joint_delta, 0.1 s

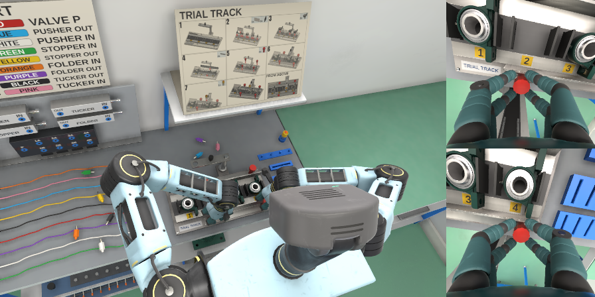R joints 52 63 -84 136 -126 82 -26, 311 -188 66, 7 0 -100, 18 -98 2, 13, tips 19 -15 131, 19 14 131, -19 15 131, -19 -15 131. L joints 94 14 -121 118 -106 63 28, 310 13 65, 7 0 -100, 17 -99 1, 13, tips 18 15 131, 19 -15 131, -19 -15 131, -19 14 131. Torso joints 790. Base. Camera -2 256 1107, 46 -29 -84, -30 -94 15

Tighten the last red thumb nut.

R547500453499511487110501t500499500i500500500m500500500r500500500 L460518532497479541888501t500500500i500500500m500500500 B500500500
